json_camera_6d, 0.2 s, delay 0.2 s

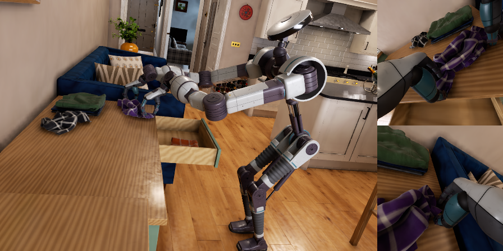R -406 -173 1940, -16 92 35, -89 -29 35, 40, tips 21 27 153, 30 88 154, 6 89 154. L -247 -87 1776, -15 92 35, 88 -4 48, 44, tips 21 -26 153, 30 -90 155, 6 -91 154. Base. Camera 1436, 15 -92 -35
{"right": {"position": [-0.406, -0.173, 1.940], "rotation": [-0.420, 0.252, -0.872, -0.893, -0.289, 0.346], "gripper": 0.040, "thumb": [0.021, 0.027, 0.153], "index": [0.030, 0.088, 0.154], "middle": [0.006, 0.089, 0.154]}, "left": {"position": [-0.247, -0.087, 1.776], "rotation": [-0.455, -0.381, 0.805, 0.878, -0.042, 0.477], "gripper": 0.044, "thumb": [0.021, -0.026, 0.153], "index": [0.030, -0.090, 0.155], "middle": [0.006, -0.091, 0.154]}, "base": [0.000, 0.000, 0.000]}

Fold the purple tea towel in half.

{"right": {"position": [-0.406, -0.169, 1.941], "rotation": [-0.420, 0.252, -0.872, -0.893, -0.289, 0.346], "gripper": 0.041, "thumb": [0.021, 0.028, 0.153], "index": [0.030, 0.088, 0.154], "middle": [0.006, 0.089, 0.154]}, "left": {"position": [-0.248, -0.083, 1.777], "rotation": [-0.455, -0.382, 0.805, 0.878, -0.041, 0.477], "gripper": 0.044, "thumb": [0.022, -0.025, 0.154], "index": [0.030, -0.090, 0.154], "middle": [0.006, -0.091, 0.154]}, "base": [0.000, 0.000, 0.000]}
